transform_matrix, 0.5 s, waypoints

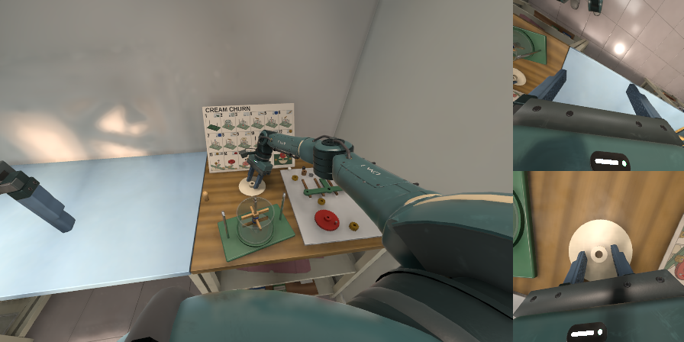R 600 -242 878, -7 37 -93, 98 18 0, 45. L 338 214 1201, 0 0 -100, 0 100 0, 110. Base. Camera 106 -35 1410, 69 -31 -66, -42 -91 0
right matrix: -0.168 0.983 -0.071 0.600 0.911 0.182 0.370 -0.242 0.376 -0.003 -0.926 0.878; gripper: 0.045
left matrix: -1.000 -0.001 0.000 0.338 -0.001 1.000 -0.001 0.214 0.000 -0.001 -1.000 1.201; gripper: 0.110
base: 0.000 0.000 0.000

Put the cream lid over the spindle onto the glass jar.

right matrix: -0.168 0.983 -0.070 0.601 0.911 0.182 0.370 -0.242 0.376 -0.001 -0.927 0.878; gripper: 0.005
left matrix: -1.000 -0.001 0.001 0.338 -0.001 1.000 -0.001 0.214 -0.001 -0.001 -1.000 1.201
